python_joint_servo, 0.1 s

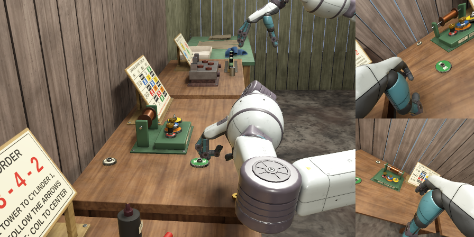R joints 39 113 27 106 106 -75 26, 618 -461 1232, 0 0 -100, 100 0 0, 119, tips 21 -14 152, 30 130 154, 6 130 155. L joints 126 42 -81 127 57 -99 92, 671 76 934, 2 -1 -100, -98 -21 -1, 26, tips 25 -26 134, 25 -90 135, 9 -54 93. Torso joints 281. Camera 427 1154 1483, 31 -89 -34, -95 -32 -4
right.servo_j([0.676, 1.980, 0.466, 1.858, 1.853, -1.315, 0.462])
right.gripper.move(0.119)
right.move_thumb(0.021, -0.014, 0.152)
right.move_index(0.030, 0.130, 0.154)
right.move_middle(0.006, 0.130, 0.155)
left.servo_j([2.207, 0.741, -1.415, 2.219, 1.003, -1.731, 1.605])
left.gripper.move(0.026)
left.move_thumb(0.025, -0.026, 0.134)
left.move_index(0.025, -0.090, 0.135)
left.move_middle(0.009, -0.054, 0.093)
torso.move(0.281)

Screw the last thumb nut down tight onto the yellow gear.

right.servo_j([0.674, 1.981, 0.465, 1.859, 1.852, -1.314, 0.463])
left.servo_j([2.189, 0.825, -1.410, 2.322, 1.014, -1.802, 1.695])
left.move_index(0.024, -0.090, 0.135)
